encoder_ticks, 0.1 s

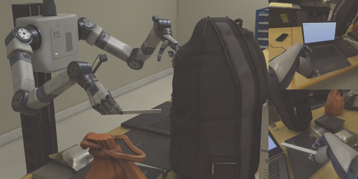R joints 37 27 -9 91 17 -72 72, 717 -332 889, 50 43 -75, 64 -76 0, 3, tips 15 31 124, 17 54 125, 6 45 63, -10 42 56, -22 41 51. L joints 48 32 -18 98 61 -80 44, 630 163 986, 0 -65 -76, -100 0 0, 39, tips 16 -9 125, 15 -84 125, 6 -44 74, -10 -41 66, -21 -40 60. Torso joints 600. Base. Camera 1552 -1428 1343, -55 79 -26, 82 57 -3
2464,2359,1947,3078,2246,1232,2865,3,15,31,124,17,54,125,6,45,63,-10,42,56,-22,41,51,2592,2412,1843,3164,2746,1134,2552,39,16,-9,125,15,-84,125,6,-44,74,-10,-41,66,-21,-40,60,600,0,0,2048

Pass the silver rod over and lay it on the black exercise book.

2508,2299,1924,2936,2120,1298,2941,0,16,42,121,18,45,121,6,45,63,-11,42,56,-21,41,51,2592,2412,1843,3164,2746,1134,2552,39,16,-9,124,15,-85,125,6,-43,74,-10,-40,66,-21,-40,60,600,0,0,2048
